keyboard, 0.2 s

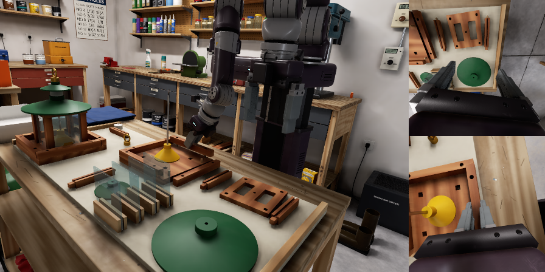R -28 312 874, -39 85 35, 66 0 75, 18. L 142 128 531, 0 100 0, 59 0 -81, 94. Base. Camera 1175, 2 31 95, 100 -7 0

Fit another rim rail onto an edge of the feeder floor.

R> f5 x18
